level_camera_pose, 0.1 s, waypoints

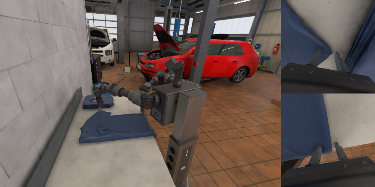R 49 784 1251, 0 100 0, -23 0 97, 43. L -422 783 1273, 0 100 0, -23 0 97, 45. Base. Camera 805, 2 40 91, 100 -4 0
R512696563500600500477500597043 L395696568500600500477500597045 B500500500

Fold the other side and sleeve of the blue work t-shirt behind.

R512697563500600500478500598043 L395697568500600500478500597045 B500500501
